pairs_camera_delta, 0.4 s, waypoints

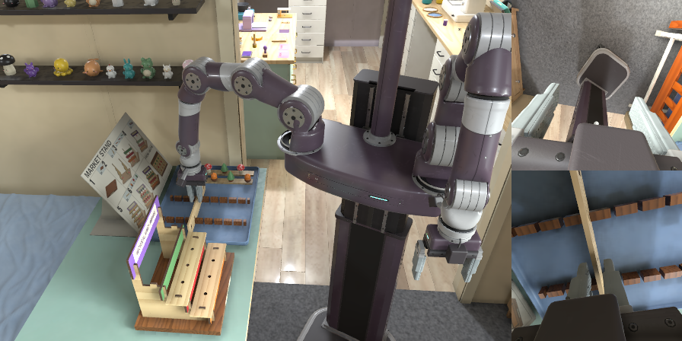R -216 98 1553, 4 81 58, 99 3 -10, 20. L 403 222 934, 4 81 59, -100 -2 9, 94. Base. Camera 1054, -4 -81 -59

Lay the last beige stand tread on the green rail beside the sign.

R: position x=+0 y=+2 z=+2 rotation rx=+0.1 ry=-0.1 rz=+0.1 grip=-20 | L: position x=+0 y=+0 z=+0 | base forward=+0 left=+0 turn_left=+0.0
